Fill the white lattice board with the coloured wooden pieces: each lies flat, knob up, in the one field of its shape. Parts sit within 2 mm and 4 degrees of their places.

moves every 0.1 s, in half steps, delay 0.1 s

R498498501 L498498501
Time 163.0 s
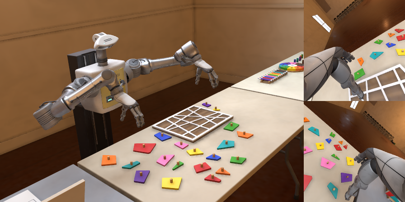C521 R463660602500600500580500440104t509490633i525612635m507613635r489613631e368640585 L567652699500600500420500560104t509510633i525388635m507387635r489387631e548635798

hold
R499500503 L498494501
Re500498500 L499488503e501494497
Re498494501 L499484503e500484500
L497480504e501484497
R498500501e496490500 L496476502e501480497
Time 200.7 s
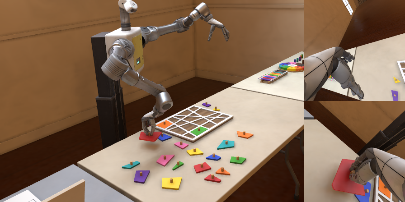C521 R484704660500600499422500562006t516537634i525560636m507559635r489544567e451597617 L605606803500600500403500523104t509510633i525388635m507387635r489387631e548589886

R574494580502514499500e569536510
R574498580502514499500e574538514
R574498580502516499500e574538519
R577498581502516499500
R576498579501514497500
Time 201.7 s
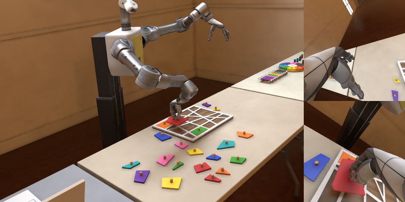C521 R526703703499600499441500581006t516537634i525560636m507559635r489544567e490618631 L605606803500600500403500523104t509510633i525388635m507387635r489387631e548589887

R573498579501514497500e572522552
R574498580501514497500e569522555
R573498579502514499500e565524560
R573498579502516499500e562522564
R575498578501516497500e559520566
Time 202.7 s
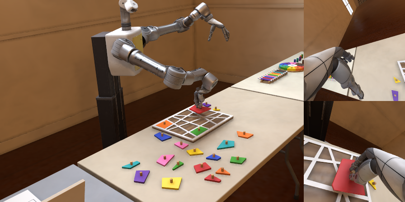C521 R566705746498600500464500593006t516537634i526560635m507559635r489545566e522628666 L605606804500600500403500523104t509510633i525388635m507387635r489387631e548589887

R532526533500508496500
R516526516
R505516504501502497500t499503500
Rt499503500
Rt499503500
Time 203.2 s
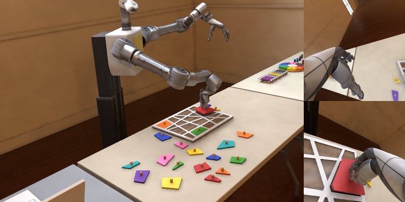C521 R573711753500600500469500595006t516537634i526560635m507559635r489545566e524632673 L605606804500600500403500523104t509510633i525388635m507387635r489387631e548589887

Rt499503499
Rt499503499
Rt499503499
R498498496t499503499
R497498495t499503499
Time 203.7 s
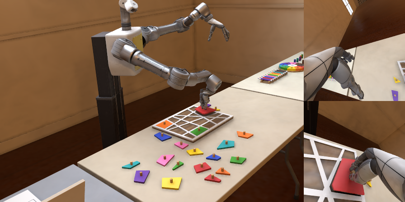C521 R573711753500600500469500595006t516537634i526560635m507559635r489545566e524632673 L605606804500600500403500523104t509510633i525388635m507387635r489387631e548589887

Rt499503499
Rt499503499
Rt499503499
Rt499503499
R497500499502500499500t499503499
R497502499506500499500t499503499
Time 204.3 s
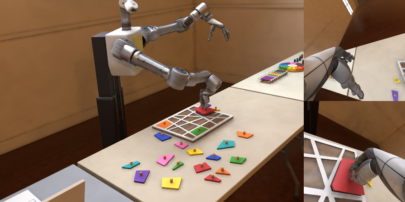C521 R573711752500600501469500595006t516537634i526560635m507559635r489545566e524632672 L605606804500600500403500523104t509510633i525388635m507387635r489387631e548589887

R496504497510500497500t499503499
R498504496511500496500t499503499
R497504495509500495500t499503499
R498504496505500497500t499503499
R495504496t499503500
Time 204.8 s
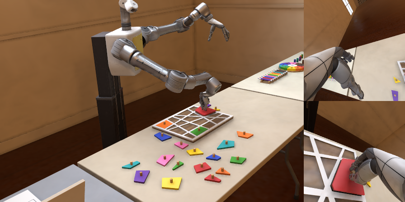C521 R573712752503600508469493595006t516537634i526560635m507559635r489545566e521635670 L605606804500600500403500523104t509510633i525388635m507387635r489387631e548589887

R494506494t499503500
R497506495498500501500t499504499
R499508498492500502500t499504499
R499508503489500504500t499503499
R498510505489500504500t499502499
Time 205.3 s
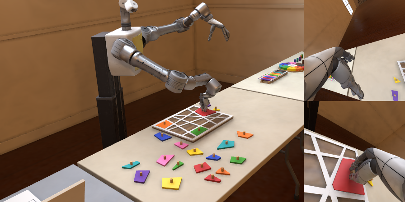C521 R573715752501600504469497595006t516538634i526560635m507560635r489545566e522636672 L605606804500600500403500523104t509510633i525388635m507387635r489387631e548589887

R497506504492500502500t499502499
R498500501496500500500t499503499
Rt499503499
Rt499503499
Rt499503500
Rt499503500
R497500499t499502500i500499500
Rt500501499m500499500
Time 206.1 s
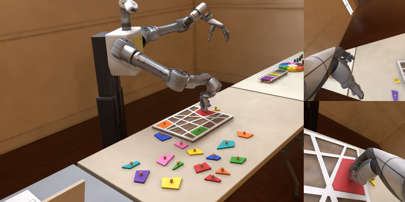C521 R573716752500600500469500595006t516537634i526560636m507559635r489545566e523635675 L605606804500600500403500523104t509510633i525388635m507387635r489387631e548589887

Rt500499499i500501500m500501500
hold
Rt500499500i500502500m500502500
Rt500499500i500502500
Rt499496500i500504500m500504500
Rt499492500i500510500m500509500r500500502
Rt498490500i500512500m500509500r500499503
Rt499491500i500510500r500499504
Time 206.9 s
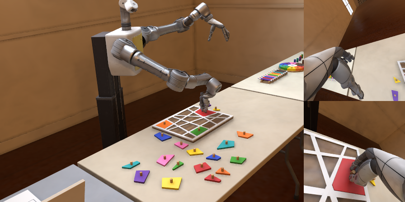C521 R573716752500600500469500595019t516532634i526567635m507567635r489545567e523635675 L605606804500600500403500523104t509510633i525388635m507387635r489387631e548589887

R497496499i499506500
R497484499t500500501r500500502e505488497
R498468501t501504501i500498501e509478495
R501456513t501505500
R506452531i501496500
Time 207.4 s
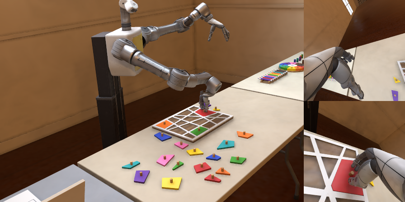C521 R573713752500600500469500595029t515527634i525575635m507570635r489544571e524633673 L605606804500600500403500523104t509510633i525388635m507387635r489387631e548589887

R510462560t500504499i500499499m500499500r500500499
R517476580500502500500m500498500r500500498
R518488591t500499500i499500500m500501500r500500501
R519494592502502499500t500501500i500498500m500499500r500500499e527500586
R516500592t500501500r500500498e523500592
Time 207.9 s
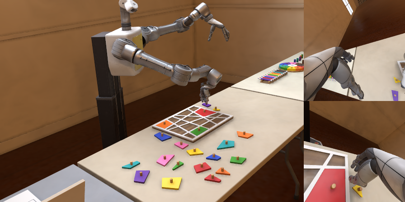C521 R577705772499600500470500595023t515531634i525572635m507570635r489544571e532630690 L605606804500600500403500523104t509510633i525388635m507387635r489387631e548589887

R516508587499502498500m500499500r500500497
R515514576t500499500m500502500r500500502
R510518560502502499500
R506520540
R503520521
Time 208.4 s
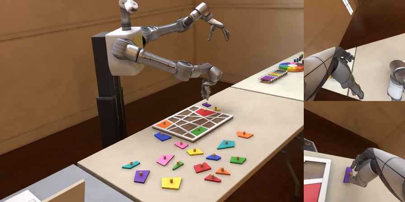C521 R582709792499600500471500596023t515531634i525570635m507571635r489544571e533632712 L605606804500600500403500523104t509510633i525388635m507387635r489387631e548589886

R499512507
hold
R497498499
hold
R497500499m500499500
R496508497t500503500i500497500m500495500
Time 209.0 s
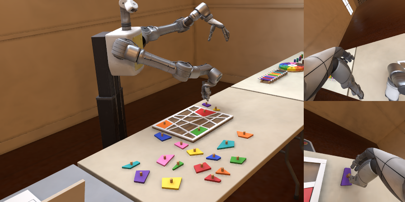C521 R582711795499600500471500596023t515531634i525570635m507571635r489544571e533633714 L605606804500600500403500523104t509510633i525388635m507387635r489387631e548589887

R497516499
R497524499i500497500m500495500
R497526499t500502500i500497500m500495500
R497520499t500502500i500497500m500495500
R497514499t500502500i500496500m500495500
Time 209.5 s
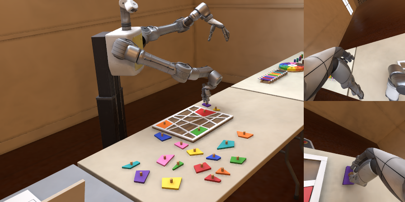C521 R582717794499600500471500596014t516534634i526566635m507563635r489544571e531637718 L605606804500600500403500523104t509510633i525388635m507387635r489387631e548589886

Rt500503500i500496500m500495500
Ri500496500m500495500
Rt500503501i500496501m500495500
Rt500498500i500496500m500500499
Rt500501499i500499499m500498499
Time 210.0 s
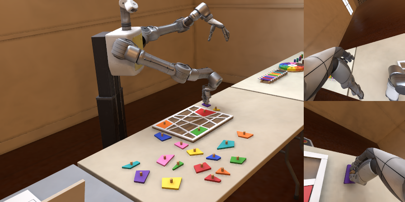C521 R582719795499600500471500596006t516536635i526561636m507557636r489544571e531637718 L605606804500600500403500523104t509510633i525388635m507387635r489387631e548589886

R496498497t500504499r500500498
R496494497r500500497
R495480496499502498500r500500497
R495462491499506498500i499498500m499498499r500500497e512478468
R489448472500518500500t500504499m499497499
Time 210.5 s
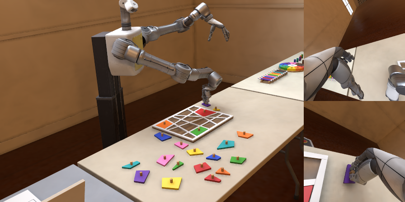C521 R582717794500600500472500596006t516537634i526561635m507557635r489544569e531636717 L605606804500600500403500523104t509510633i525388635m507387635r489387631e548589886

R481442449500534500500
R472448424500550500500
R467460411501562502500
R464476406503566501500
R462486407503566501500
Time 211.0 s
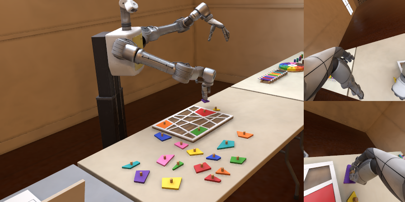C521 R577704777500600499514501599004t516537634i525561636m506555635r489544567e528629678 L605606803500600500403500523104t509510633i525388635m507387635r489387631e548589887

R462494407503568501500
R464500406500568500500
R466502405500568500500
R468502404500568500500
R468502404498568501500
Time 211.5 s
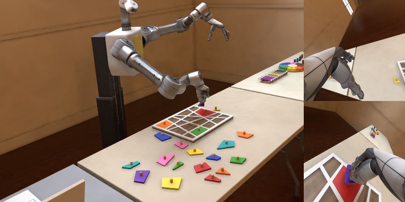C521 R568702752500600501569499573004t516537634i525561636m506555635r489544567e504645656 L605606804500600500403500523104t509510633i525388635m507387635r489387631e548589887

R466502405498568501500
R466504405497568499500
R467504402497568499500
R467504402496568502500t499503499i500497499
R468504404496568502500t499503499
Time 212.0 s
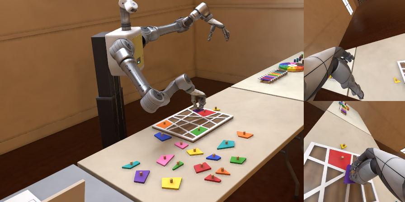C521 R559702727500600501598499519004t516537634i526561636m506555635r489544567e481657648 L605606804500600500403500523104t509510633i525388635m507387635r489387631e548589887

R468504404496568502500t499503499e443524492
R465502403496568502500t499504499i499497499e449520494
R465502403496568502500t499504499e453520498
R465504403496568502500t499504499e456520503
R465504403496570502500t499504499e460520506
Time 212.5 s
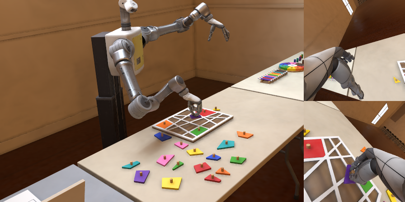C521 R550702702500600501591500458004t516537634i526561636m506555635r489544567e466662646 L605606804500600500403500523104t509510633i525388635m507387635r489387631e548589887

R465506403496570502500t499504499e465520508
R465512403496568502500t499504499e468520508
R467516406496566502500t499504499e470520512
R468522417496560502500t499504499e475518513
R474526432497550504500t499504499
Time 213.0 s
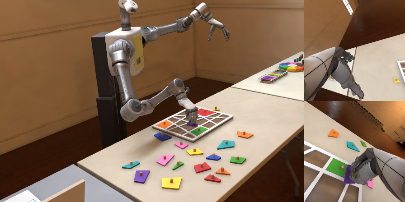C521 R542704677501600501550500413004t516537634i526561636m506555635r489544567e456666648 L605606804500600500403500523104t509510633i525388635m507387635r489387631e548589887

R480530452497534504500t499504499
R486528471498522501500t499504499
R492520486t499504499
Rt499504499
R497500499t499504499
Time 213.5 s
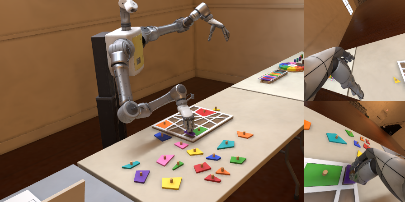C521 R539711668500600500529500404004t516537634i526561636m506555635r489544567e454669650 L605606803500600500403500523104t509510633i525388635m507387635r489387631e548589887

Rt499503499
Rt498503499
R496502500501500493500t498504499
R493506499500500484500t499504499
R490508499501498481500t499504499
R492506498501498481500t499504499
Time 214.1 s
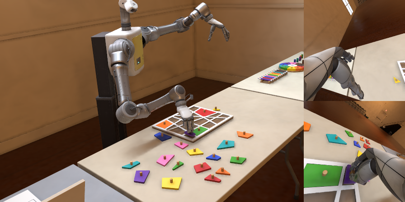C521 R538711668508600500529498404004t516537634i526561636m506555635r489544567e448669650 L605606803500600500403500523104t509510633i525388635m507387635r489387631e548589887

R492506498499500487500t499504499
R493508499501500493500t499504499
R494508501t499504499
R494504501500500500500t499504499e500496496
R498504501500500509500t499504499
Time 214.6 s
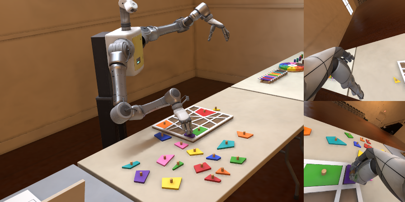C521 R537714668515599501530496405004t516537634i526561636m506555635r489544567e444669649 L605606804500600500403500523104t509510633i525388635m507387635r489387631e548589887

R503508501499500519500t499503499
R507510501498500522500t498503499
R507508501499500519500t498503499m501500500
R503504501500500512500t499503499
R500498500t499503499
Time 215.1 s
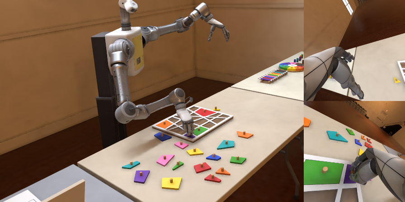C521 R538716668502600500530500405004t516537634i526561636m507554635r489544567e451669650 L605606804500600500403500523104t509510633i525388635m507387635r489387631e548589887

Rt499504499
Rt499504499
Rt499504499
Rt499504499
R498500501t499504499
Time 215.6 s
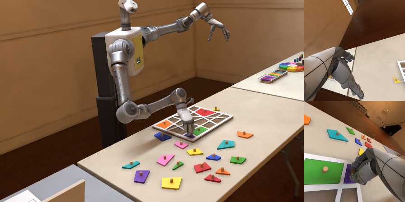C521 R538716668500600500530500405004t516537634i526561636m507554635r489544567e452669651 L605606804500600500403500523104t509510633i525388635m507387635r489387631e548589887

R499500503t499504499
Rt499503499
Rt499503499
Rt499503499
Rt499504499
Rt499502499i500498499
Rt500500501i500500501
Rt500499500i500501500m500501500
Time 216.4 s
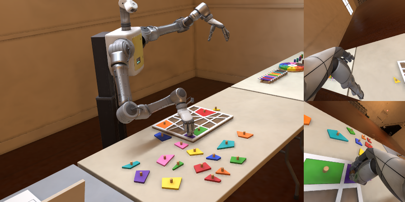C521 R538716668500600500530500405004t516537634i526561635m507554635r489544567e452670651 L605606804500600500403500523104t509510633i525388635m507387635r489387631e548589887

hold
Rt500499499i500501499m500502500
Rt500498500i500502500m500502500
Rt499495500i500506500m500507500
Rt499492500i500509500m500515500r500500502
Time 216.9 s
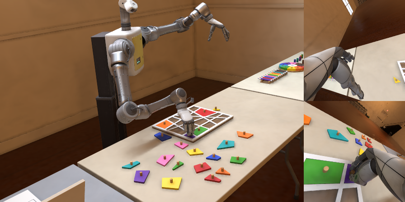C521 R538716668500600500530500405009t516535634i526563635m507556635r489544567e452670651 L605606803500600500403500523104t509510633i525388635m507387635r489387631e548589887

Rt499495500i500508500m500515501r500500503
Rt500498500i500503500m500508501r500500504
Rt500501500
Rt500502500
R499490498
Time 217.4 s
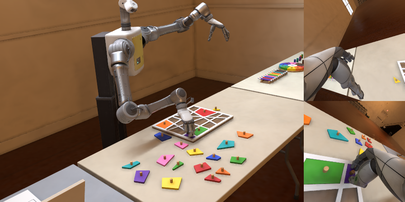C521 R538716668500600500530500405025t515529634i526571635m507571635r489544571e452670651 L605606804500600500403500523104t509510633i525388635m507387635r489387631e548589887

R499474498
R499462489
R501456470500496500500e503474473
R503460443500492500500e495460457
R506474419500490500500e482452451
